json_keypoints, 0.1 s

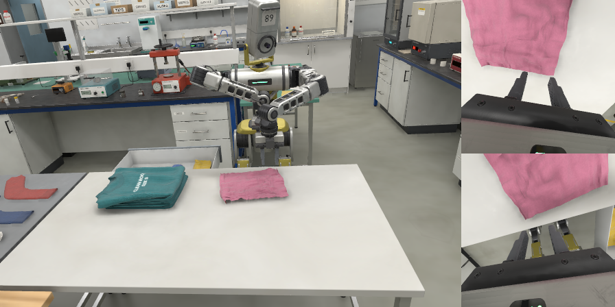R 353 18 952, -1 0 -100, -7 -100 0, 42. L 545 37 952, 0 -1 -100, -7 100 -1, 43. Base. Camera 1770 46 1571, -90 -12 -42, -9 99 -8
{"right": {"points": [354.1, 18.1, 1072.1, 355.0, 49.4, 952.1, 350.9, -12.8, 952.1]}, "left": {"points": [544.8, 38.8, 1072.2, 542.6, 68.7, 951.8, 546.9, 6.0, 952.6]}, "base": [0.0, 0.0, 0.000]}

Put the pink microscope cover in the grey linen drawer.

{"right": {"points": [345.9, 31.3, 1072.1, 345.8, 64.4, 952.2, 345.5, -0.9, 952.0]}, "left": {"points": [541.0, 34.3, 1072.2, 540.4, 66.8, 952.1, 540.8, 1.0, 952.3]}, "base": [0.1, 0.0, 0.000]}
